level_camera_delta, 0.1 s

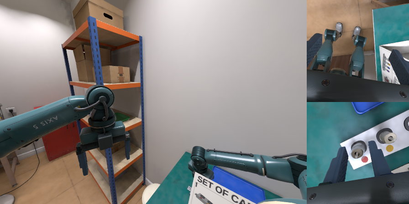R 257 545 428, 24 95 18, 59 0 -81, 35. L -142 261 267, 0 100 0, 88 0 47, 110. Base. Camera 632, 0 24 97, 100 0 0

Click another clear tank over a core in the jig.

R538485507496488505502 L500500500 B500500500
